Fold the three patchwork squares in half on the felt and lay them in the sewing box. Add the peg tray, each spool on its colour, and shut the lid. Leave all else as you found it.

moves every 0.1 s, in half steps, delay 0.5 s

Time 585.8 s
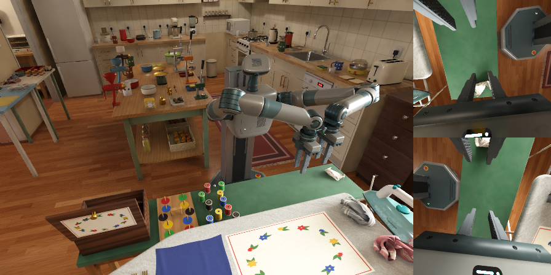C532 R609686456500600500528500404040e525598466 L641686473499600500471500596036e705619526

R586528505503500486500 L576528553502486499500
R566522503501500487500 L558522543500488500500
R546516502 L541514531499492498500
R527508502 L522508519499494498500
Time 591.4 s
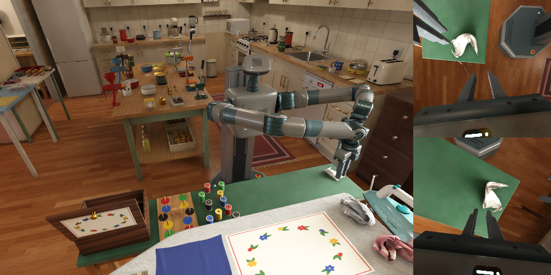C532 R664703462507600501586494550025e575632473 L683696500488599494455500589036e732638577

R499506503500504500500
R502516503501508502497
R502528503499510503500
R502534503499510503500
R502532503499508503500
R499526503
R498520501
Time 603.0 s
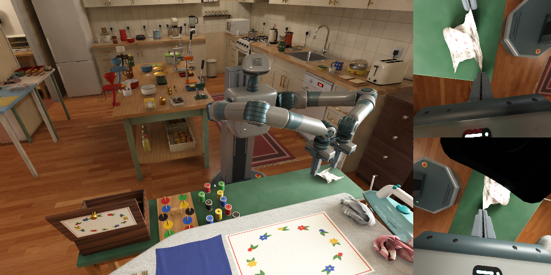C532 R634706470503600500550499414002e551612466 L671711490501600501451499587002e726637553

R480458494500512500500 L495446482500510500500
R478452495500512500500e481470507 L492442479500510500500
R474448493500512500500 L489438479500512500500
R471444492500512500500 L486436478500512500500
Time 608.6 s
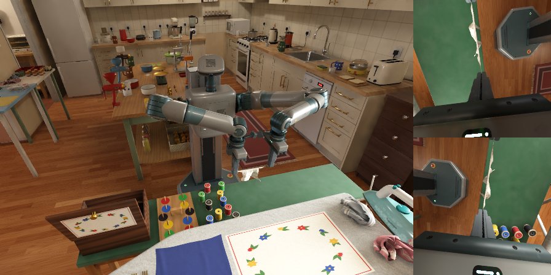C532 R530692460498600508525508404002e450603466 L577692471497600509474491596002e641623523

R513548449491500496500 L515548453491500496500e489522483
R512544455489500498500 L513542456489500498500
R511538458489500498500 L512540459489500498500
R509534466489500498500 L510534463489500498500
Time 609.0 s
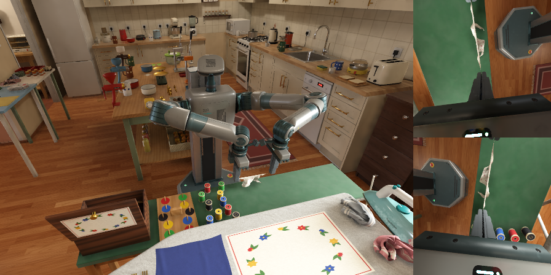C532 R532698453497600509525510404002e453609463 L579698465497599510474489596002e639628519

R506526472 L508526471
R504516481493500497500 L504518481493500497500
R501508490
hold
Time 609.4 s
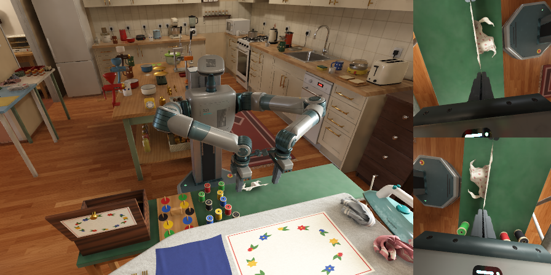C532 R534707444498600505525506403002e456615461 L581707456498600506474494596002e637632517

hold
hold
hold
hold
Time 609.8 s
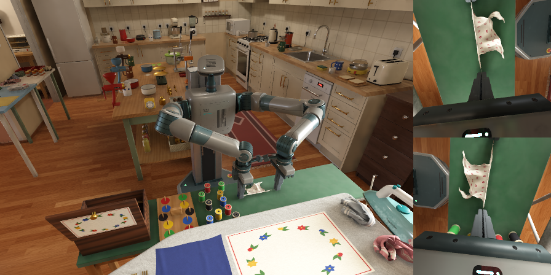C532 R536712439500600501526501403002e457618460 L583712451499600501474498596002e637635515

L501498502
R500498500
hold
hold
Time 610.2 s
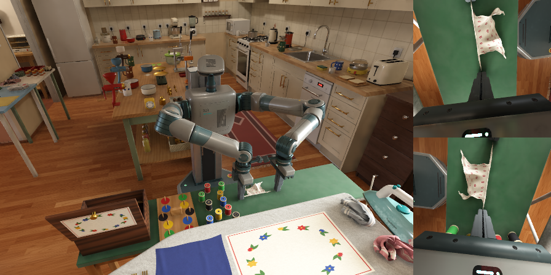C532 R536712438500600500525500403002e457618460 L583713450500600500474500596002e637635515

hold
hold
R498498504500502500510 L498498501500500500510
R499498503500502500507e506498501 L498498501500500500507
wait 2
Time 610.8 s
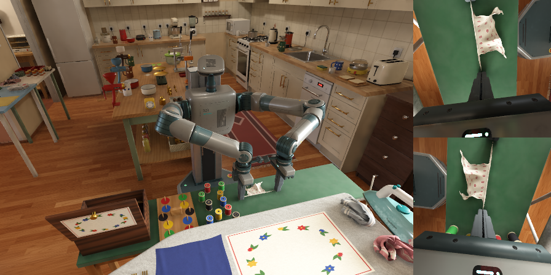C532 R536712438500600500526500403002e457618460 L583713450500600500474499596002e637635515

R498498501500500500509 L497496502500500500509
R498498501
hold
hold
R499496503500500500505 L499496503500500500505
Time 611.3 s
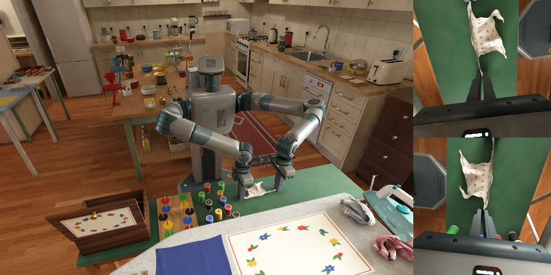C532 R536712438500600500525500403007e458617460 L583713450499600501474499596007e637635515

R499492503 L501492502
R497484502500500500505 L502484503500500500505
R496476500 L504476502
R493466500500500500503 L505468504500500500504
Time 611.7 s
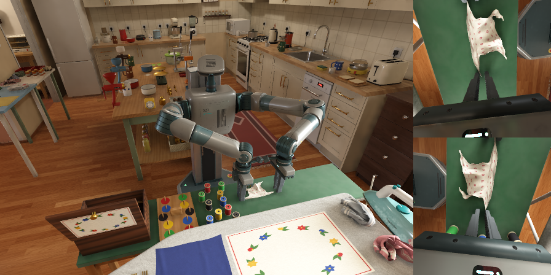C532 R536712438500600500525500403016e458617460 L583713450499600501474499596016e637635515

R492454498 L513458509
R485444495500500500503 L519450514500500500505
R479432492 L527444523500498500500
R472424489 L534438531499496498504
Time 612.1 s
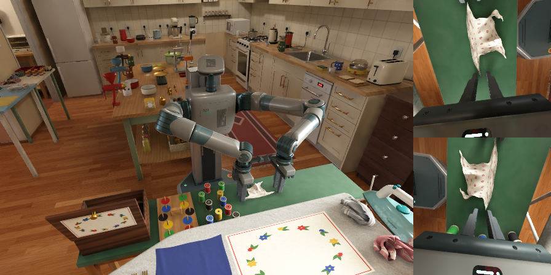C532 R536711438500600500525500403026e458617460 L583712450499600501474499596026e637635516

R466424488 L537442536e525472536
R461432487500500500503 L534448535500496500505e525476536
R453446485 L529460534e519478530
R443458484 L522470531500498500504e519490526
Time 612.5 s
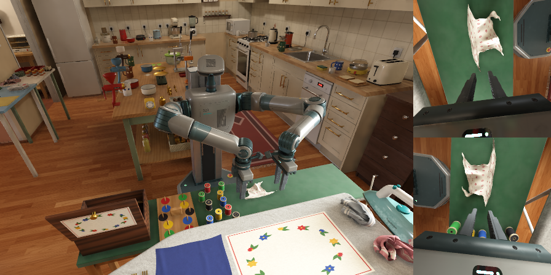C532 R535705438500600500525500403032e456614461 L585706451499600501474499596035e638632517

R432466482 L517476530e513490520
R421470479 L515480528502500499505
R410474477e431492511 L514482529
R404476476500500500503 L513484527502500499504
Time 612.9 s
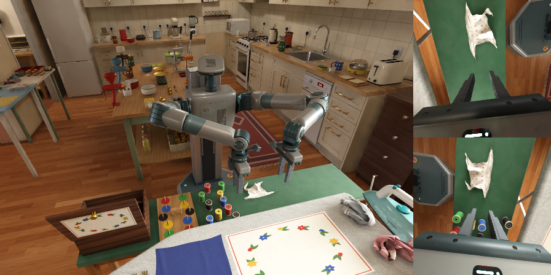C532 R531693436500600500525500403035e451609463 L591697456500600500472500596044e643628524

R398480474 L512486526500500500500
R398482474 L508488523
R400488473 L507490522
R404490476 L506490517500500500505
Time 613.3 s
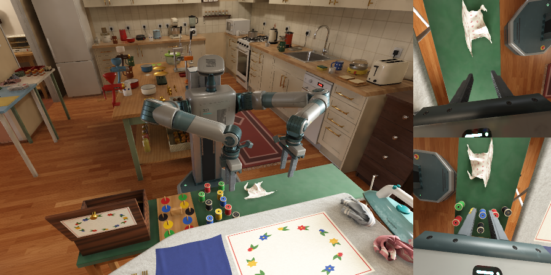C532 R521687433500600500525500403035e442606465 L594693461499600500471500596053e646625529

R407496476e439510513 L506492517
R410502477 L505492516500500500503
R410508477 L504494514
R407514476 L506494513
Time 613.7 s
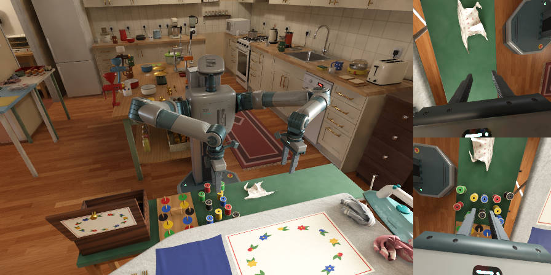C532 R505684428500600500525500403038e428606467 L596690465500600500471500596057e648625532

R407518476 L505494511
R410520477 L505494511500500500504
R416518480e455520512 L504494510
R427518482 L504496510
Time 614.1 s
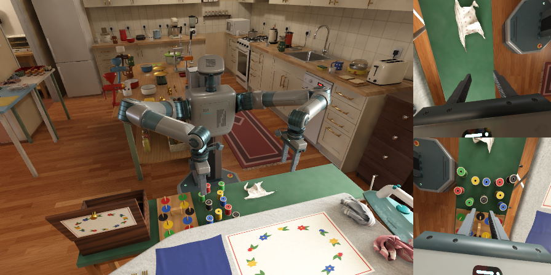C532 R490683424501600500525500403038e417607469 L597689468500600500471500596065e650624535

R444514486
R459510491498500501500 L502498506
hold
R487502499
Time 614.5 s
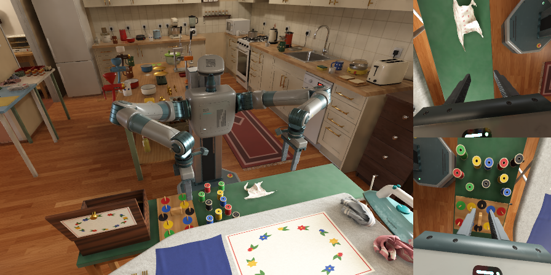C532 R475686419501600500525500403038e406611471 L598689469499600500471500596069e651624536

hold
hold
hold
R497514502
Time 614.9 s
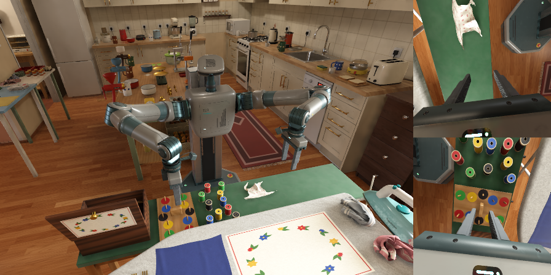C532 R465689416501600500525500403038e400614473 L599688470499600500471500596069e652624537

R495534503500500500497
R492556503
R494568502
R494568502
R497560502e502524489
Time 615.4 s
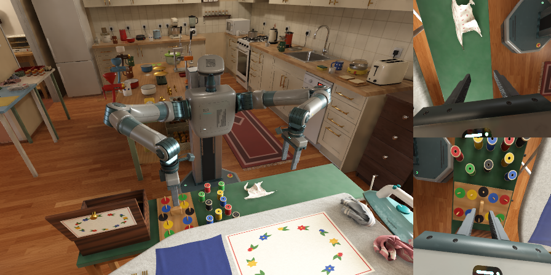C532 R463689416500600500525500403038e399614474 L599688470499600500471500596069e652624537

R499548503
R501536502
R499522503
hold
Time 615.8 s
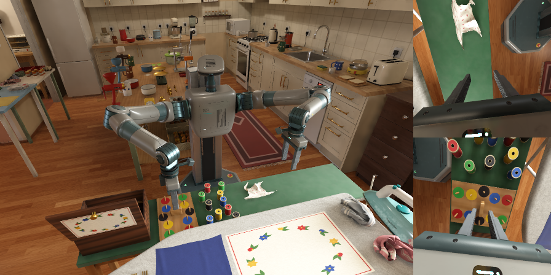C532 R462697416500600500525500403035e398618473 L599688470499600500471500596069e652624537

hold
R501498502500500500491
R501498502
hold
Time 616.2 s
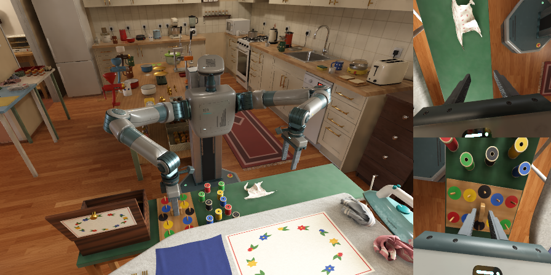C532 R462706416500600500525500403035e398621471 L599688470500600500471500596069e652624537

hold
R499498503500500500490
hold
hold
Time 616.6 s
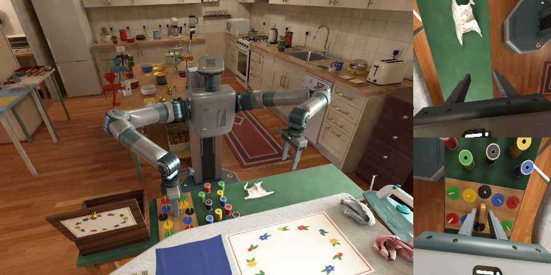C532 R462707416500600500525500403035e398622471 L599688470500600500471500596069e652624537

R500498500500500500492
hold
hold
R499498503
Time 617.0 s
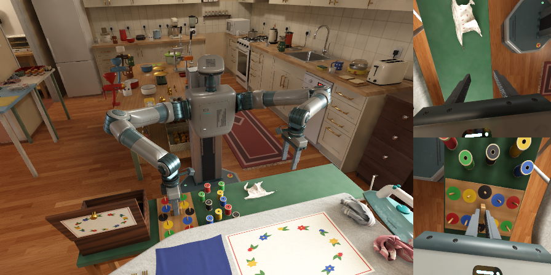C532 R462707416500600500525500403016e398622471 L599688470499600500471500596069e652624537

R499498503500500500493
hold
R499500503
hold
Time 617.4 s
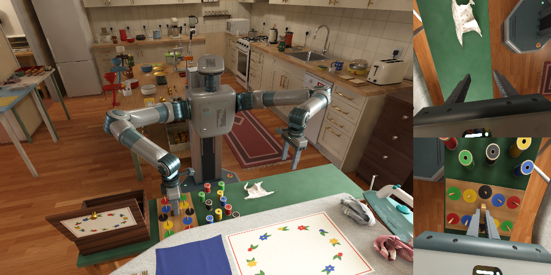C532 R462707416500600500525500403014e398622471 L599688470499600500471500596069e652624537

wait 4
R501482502
R502464503
R504440502
R505426504
R513424506
R524428508498498501500
R542436514498494501500e532466498
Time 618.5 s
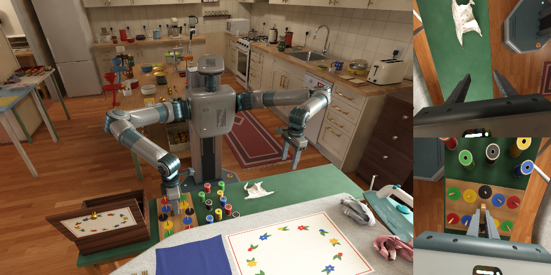C532 R462707416500600500525500403013e398622471 L599688470499600500471499596069e652624537

R555442515500490500500e542464495 L501498502
R564450519500488500500
R566462518500486500500
R563476517499484498500
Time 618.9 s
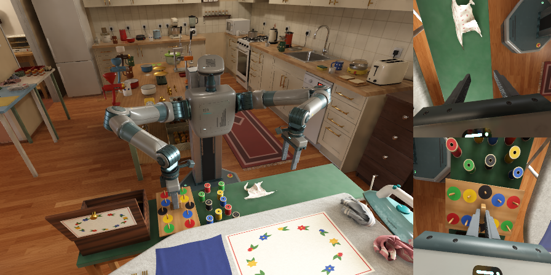C532 R463696416500600500525500403013e399618472 L599688470500600500471500596069e652624537

R560488516499482498500
R556494514500480500500
R554496513500478500500
R552496512500474500500
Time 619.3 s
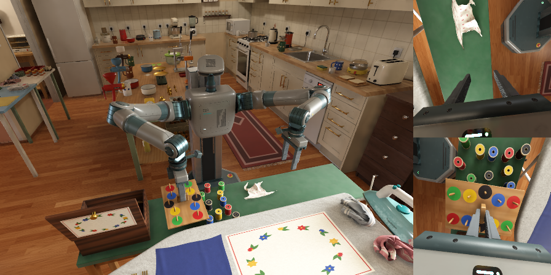C532 R472687418500600500530500405013e404612472 L599688470500600500471499596069e652624537

R551498513500472500500
R551498513500468500500
R551498513500466500500
R551496510499464498500e544498487
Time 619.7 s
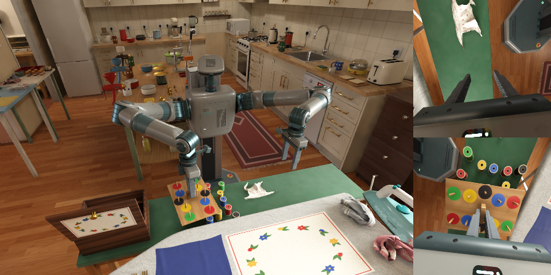C532 R481685421500600500540500408013e410610470 L599688470500600500471500596069e652624537

R551496510499464498500e544500487
R551496510499462498500
R551498510500460500500
R553498509500458500500
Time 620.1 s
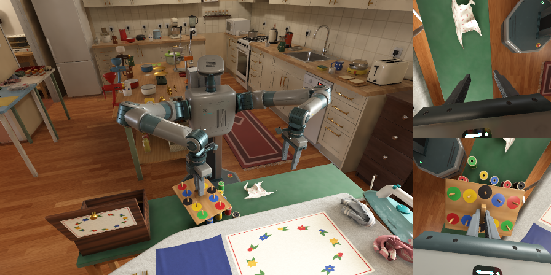C532 R490685422500600500554500416013e416610468 L599688470500600500471500596069e652624537

R553498509500458500500
R556496510500460500500
R557496511500460500500
R559498510500460500500
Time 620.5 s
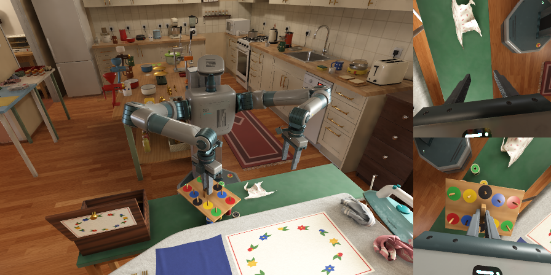C532 R498685424500600500571499429013e423610466 L599688470499600500471500596069e652624537

R561498511497460499500
R563498510497462499500e560506490
R569498511499462498500e566506491
R573498511500462500500
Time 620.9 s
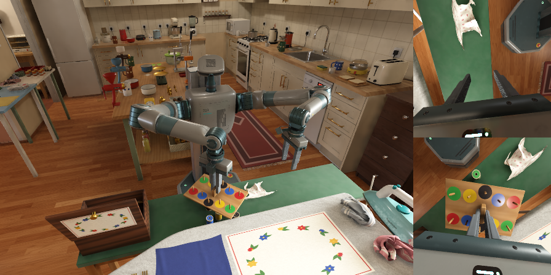C532 R507685425500600500585500447013e430611464 L599688470499600500471500596069e652624537

R580498511500462500500
R589500510500460500500
R598502509500460500500
R606506506499458498500
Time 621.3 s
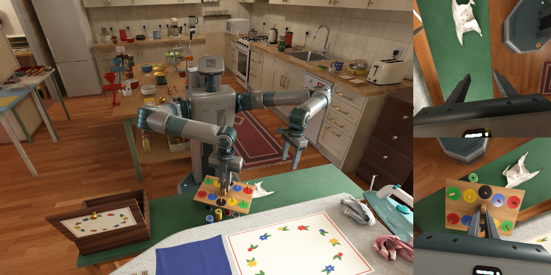C532 R518685427500600499595500468013e438613462 L599688470499600500471500596069e652624537

R609510507497460499500
R606510503497462499500
R599512503498466501500e613528514
R589514498499472498500e604528515
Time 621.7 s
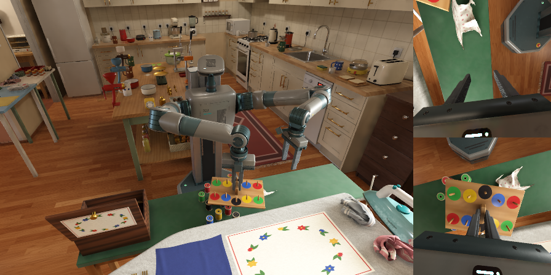C532 R531686428500600500599500490013e450614461 L599688470499600500471500596069e652624537

R576520497499478498500
R562532489499484498500
R551544487
R541554486500494500500
